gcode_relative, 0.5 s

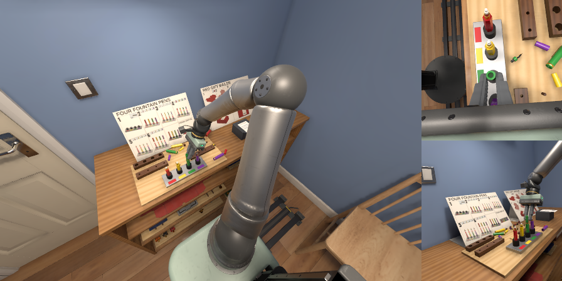R 437 -37 126, -2 48 -88, 100 0 -2, 12. Base. Camera 1 107 689, 59 -37 -71, -53 -85 0

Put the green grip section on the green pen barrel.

G91 G1 X0.1 Y0.0 Z-2.5 A0.0 B0.0 C0.0 S8.8
